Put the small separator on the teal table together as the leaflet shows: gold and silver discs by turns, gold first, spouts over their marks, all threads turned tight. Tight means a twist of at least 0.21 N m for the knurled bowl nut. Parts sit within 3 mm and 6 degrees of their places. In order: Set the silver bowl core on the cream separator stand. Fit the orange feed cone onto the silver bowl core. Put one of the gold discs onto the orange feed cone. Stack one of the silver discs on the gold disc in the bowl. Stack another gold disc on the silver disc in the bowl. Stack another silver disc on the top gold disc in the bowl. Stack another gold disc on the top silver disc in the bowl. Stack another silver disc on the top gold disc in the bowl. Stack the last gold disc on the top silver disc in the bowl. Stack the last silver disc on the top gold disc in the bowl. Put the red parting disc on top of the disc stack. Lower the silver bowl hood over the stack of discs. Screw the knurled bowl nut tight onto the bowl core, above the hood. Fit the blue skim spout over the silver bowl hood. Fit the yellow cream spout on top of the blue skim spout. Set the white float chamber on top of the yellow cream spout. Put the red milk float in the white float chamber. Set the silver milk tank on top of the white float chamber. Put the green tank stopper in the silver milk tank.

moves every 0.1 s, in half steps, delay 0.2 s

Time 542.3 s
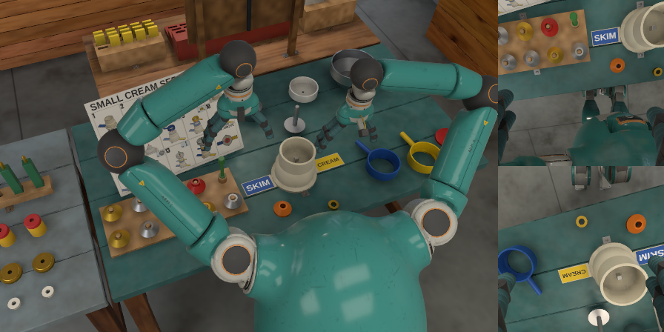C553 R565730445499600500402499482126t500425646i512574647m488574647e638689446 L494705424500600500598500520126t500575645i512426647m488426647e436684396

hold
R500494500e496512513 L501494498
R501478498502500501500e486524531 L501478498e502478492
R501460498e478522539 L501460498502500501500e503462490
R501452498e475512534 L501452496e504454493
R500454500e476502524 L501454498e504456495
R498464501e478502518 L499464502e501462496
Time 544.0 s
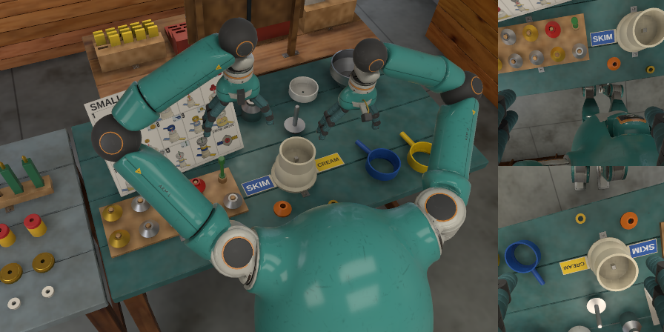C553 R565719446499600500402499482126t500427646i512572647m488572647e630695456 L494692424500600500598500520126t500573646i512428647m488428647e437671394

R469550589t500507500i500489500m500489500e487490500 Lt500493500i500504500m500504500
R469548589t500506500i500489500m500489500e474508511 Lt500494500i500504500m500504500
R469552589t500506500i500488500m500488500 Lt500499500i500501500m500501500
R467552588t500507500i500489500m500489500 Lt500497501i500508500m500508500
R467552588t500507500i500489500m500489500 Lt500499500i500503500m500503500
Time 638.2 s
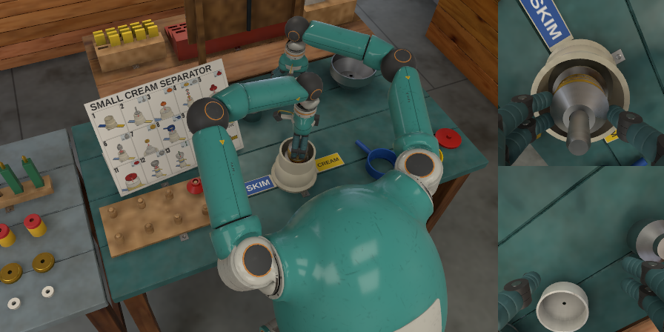C553 R536762526500600500401500517080t500451645i512548646m488548647e602707491 L538760465500600500517500599051t500534646i512465646m488467647e478688423

hold
hold
L500484500t500502500i500501500
L500456500i500501500m500499500
L496430499
L491414499
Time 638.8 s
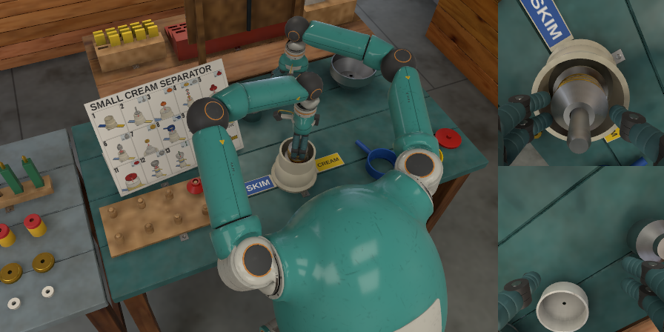C553 R536762526500600500401500517080t500451645i512548646m488548647e602707491 L538759465500600500517500599057t500537646i512462646m488464647e478688423

L467430494
L427466484
L399496479
L390506477
L393508477e422502448
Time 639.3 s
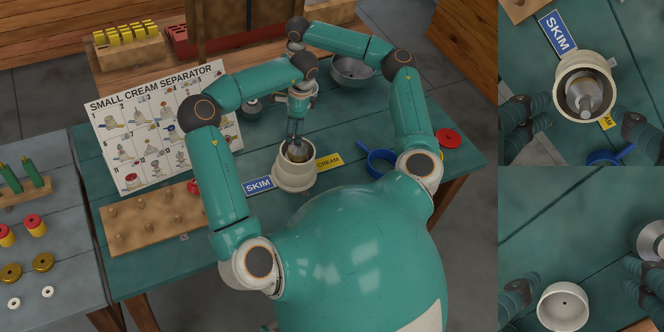C553 R536762526500600500401500517080t500451645i512548646m488548647e602707491 L530742463500600500516500599058t500538646i512463646m488463647e471680417

L394508475
L394510475
L395516478
L399528479
L404542479
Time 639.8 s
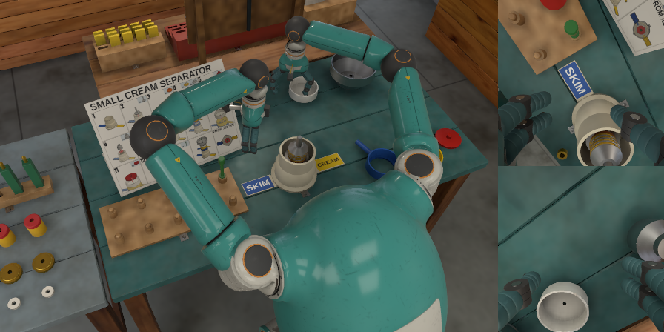C553 R536762526500600500401500517080t500451645i512548646m488548647e602707491 L500744457500600500516500599058t500538646i512463646m488463647e449683402

L411556480e454528454
L417568482
L423574484
L427580484
L445560487
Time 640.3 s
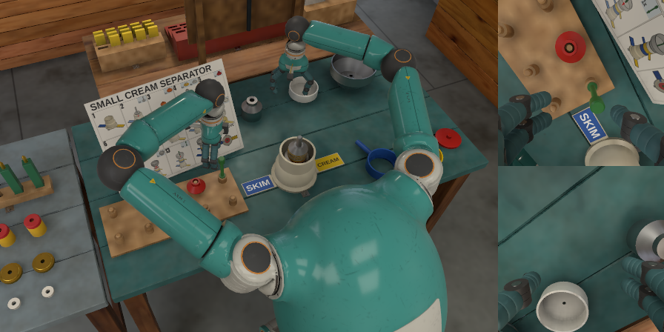C553 R536762526500600500401500517080t500451645i512548646m488548647e602707491 L475757451500600500517500599058t500538646i512463646m488463647e435690389

L475528494
hold
hold
hold
hold
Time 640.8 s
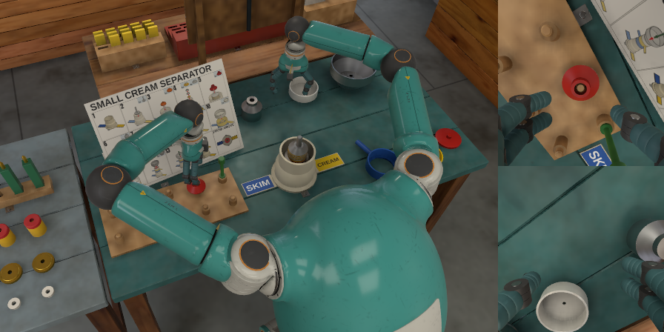C553 R536762526500600500401500517080t500451645i512548646m488548647e602707491 L463769448500600499517500599058t500538646i512463646m488463647e429697384

L500500500t500496500i500504500m500504500
L500502500t500488500i500512500m500512500
Lt500497500i500502500m500502500
L500502500t500498500i500502500m500502500
L500502500t500499500i500501500m500501500
L500504500t500494499i500505499m500505499
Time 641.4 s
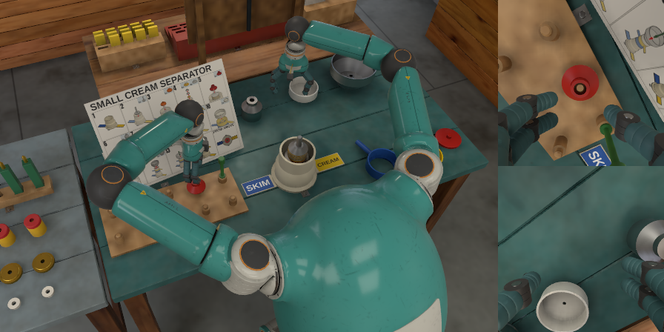C553 R536762526500600500401500517080t500451645i512548646m488548647e602707491 L463770448500600500516500599044t500531646i512470647m488470647e429697384

Lt500496500i500503500m500503500
L500502500t500499500i500501500m500501500
L500502500t500497499i500502500m500502500
L498508499t500498500i500503500m500503500
L493536500t500497500i500502500m500502500
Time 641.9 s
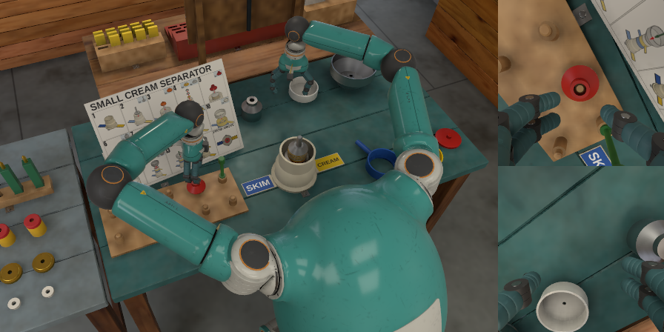C553 R536762526500600500401500517080t500451645i512548646m488548647e602707491 L463770448500600500516500599039t500528646i512472646m488472646e429697384

L489562502t500495499i500504499m500504499e495524506
L492558501501500498500t500499500i500501500m500501500e495522504
L497536500t500502500e498514503
L500516500t500503501
hold
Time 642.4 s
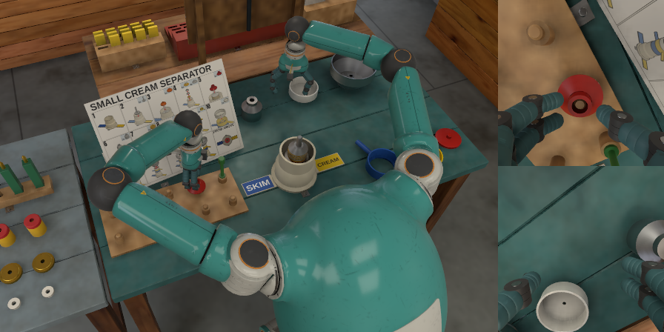C553 R536762526500600500401500517080t500451645i512548646m488548647e602707491 L461780449500600500517500599031t500523645i512475646m488476646e429702385

hold
Lt500496500i500503500m500504500
Lt500488500i500511500m500511500
Li500511500m500511500
Lt500498499i500501500m500501500
Lt500496498i500502499m500503499
